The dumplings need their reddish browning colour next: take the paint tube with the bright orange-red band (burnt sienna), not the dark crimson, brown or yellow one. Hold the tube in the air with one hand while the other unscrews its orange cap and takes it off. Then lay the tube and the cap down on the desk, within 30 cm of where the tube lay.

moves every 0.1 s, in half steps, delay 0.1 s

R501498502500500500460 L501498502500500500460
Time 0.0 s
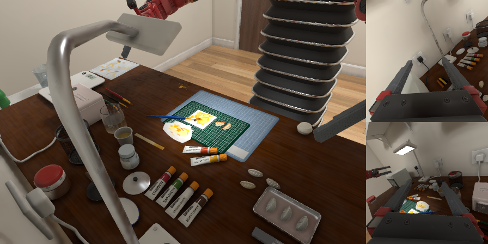C538 R462557410495508400410543508080e507536500 L542548295409518463472541587080e607539371

R504500500502498499460 L497502507501500497460
R512500497505494497460 L491510515503502493460
R525504491512486493460 L477526535507504484460
R538506486519476488467 L463542554510508475465
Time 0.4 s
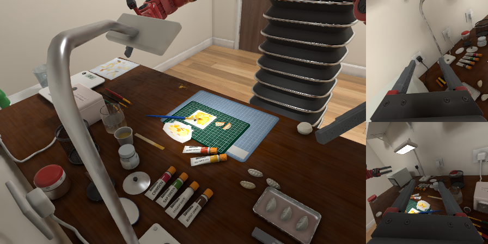C538 R463558409497510401411544507056e507535500 L541549297409520463474541587056e607539371

R549510481524470485500 L450558571512510467500
R555510478527466483500 L443564580515510463500
R557512479529466482500 L440570586515512460500
R560512479529464482500e458470462 L442568585515512460500
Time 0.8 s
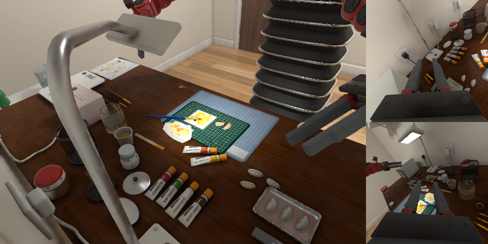C538 R470560406515523404414551499030e501530498 L533559308413540470486538592028e602539376

R558512480532466483500e463480455 L442566585515512460500
R559510482532466483500e463482448 L443568587515512460500
R558512483533466484500e463482443 L443568587515512460500
R558510483533466484500e461480437 L446568587517512459500
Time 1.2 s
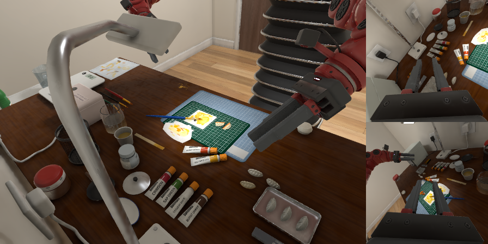C538 R480562402536536414421561493030e495525492 L523571322423561480501531595028e594538381

R556512484535468485500 L446566587517512459500
R556510484535468485500 L446564587517512459500
R556508484535468485500e470482417 L446562587515512460500
R559508485537468487500e472482414 L447564589517512459500
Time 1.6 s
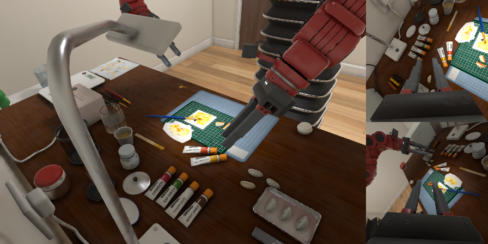C538 R488564400552546428427568491030e489522481 L514581335437577491512521597028e583536383

R556508484535468488500 L450564587518512461500
R554506485536470490500 L452556582516512462500
R546506488531474490500 L460548572513510468500
R537502491525480494500 L470532554509508476500
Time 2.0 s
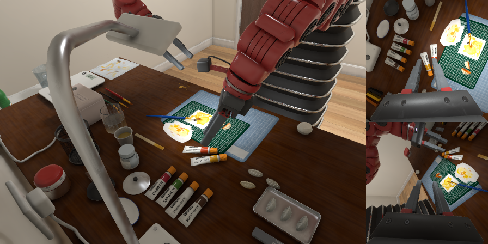C538 R498566397569555452435576494030e485519467 L504594351458591504523506597028e569533384

R525500494517490494500 L484520536507504484500
R516500499516498495500
R507498500511504495500
hold
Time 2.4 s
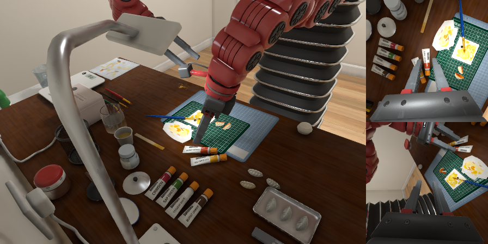C538 R502567396573557463438579499030e484517458 L501598357467594509526500597028e561530383

hold
L500498500
R501498502500500500500
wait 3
R503496501 L503496501
hold
L503496501
R503496501
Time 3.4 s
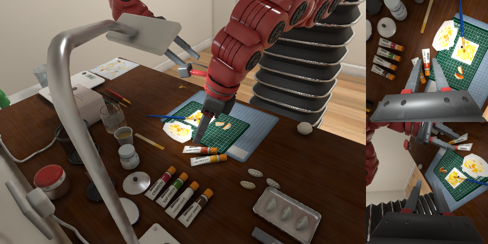C538 R502566396573557463439579502030e484516457 L500598357467594509526500597028e561530383

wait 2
R503498501505504497500
R503498501534526483500 L500508500500502500500
R503498501566550466500e500498496 L499518498e494500494
R503498501589570454500 L496534498e498506485
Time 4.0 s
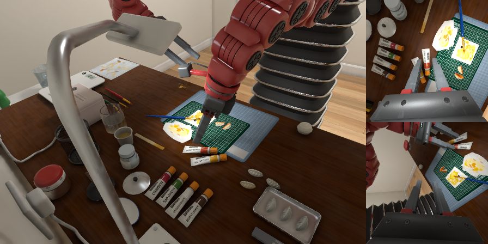C538 R502566396573557463441581508030e484516457 L500598357467594509526500597028e561530383

R501498502599578451500e496500498 L497544499500502500500
R503498501602580449500e502502499 L497546499
R501498502604580448500 L499538498
R501496502603582446500e498502497 L501526502e496502490
